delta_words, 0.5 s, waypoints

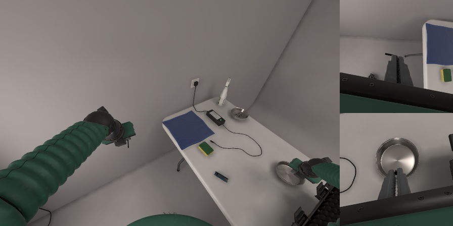R 698 748 297, 40 87 28, 57 0 -82, 7. L -193 489 347, -4 88 47, 94 -12 31, 3. Base. Head 0 44. Camera 1626, 0 70 72, 100 0 0

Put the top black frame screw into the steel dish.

R right 39 down 44 away 24 tipaway 0 close 7 L right 0 close 3 B500500500 E500500
